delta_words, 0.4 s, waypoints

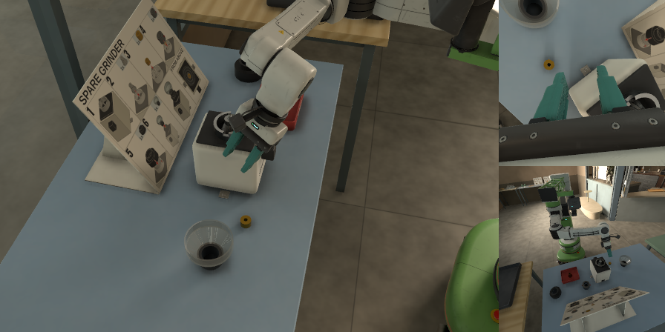R -24 802 724, -43 90 -7, -74 -31 59, 40. Camera 981, 0 75 66, 100 0 0

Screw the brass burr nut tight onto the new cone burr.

R right 10 down 85 near 36 tipaway 11 ccw 29 tipright 15
